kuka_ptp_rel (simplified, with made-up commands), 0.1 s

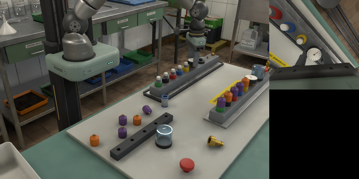R joints -51 40 -32 94 25 54 138, 525 266 82, 0 0 -100, -79 61 0, 46. Torso joints 530. Camera 1079 -722 542, -59 65 -48, 74 68 0

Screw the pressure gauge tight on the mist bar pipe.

PTP_REL {A1 -0.06, A2 -0.06, A3 0.08, A4 0.06, A5 -0.08, A6 -0.05, A7 -0.17}
GRIP(56.2)
